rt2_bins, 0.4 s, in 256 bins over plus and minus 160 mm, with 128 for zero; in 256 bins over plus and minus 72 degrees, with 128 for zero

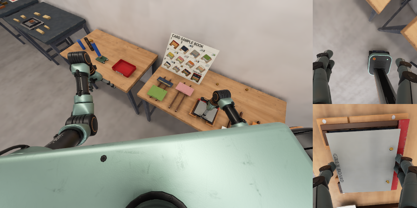R 385 -426 901, 3 -3 -100, 77 -63 4, 122, tips 0 -70 146, 12 69 147, -12 69 147. L 566 306 1072, 0 0 -100, 0 -100 0, 126, tips 0 75 145, 12 -74 147, -12 -74 147. Base. Camera 115 -8 1660, 44 -5 -90, -12 -99 0

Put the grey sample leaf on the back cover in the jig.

0 128 128 128 128 128 128 0 128 117 126 128 138 126 128 137 126 128 128 128 128 128 128 0 128 128 128 128 128 128 128 128 128 128 128 128
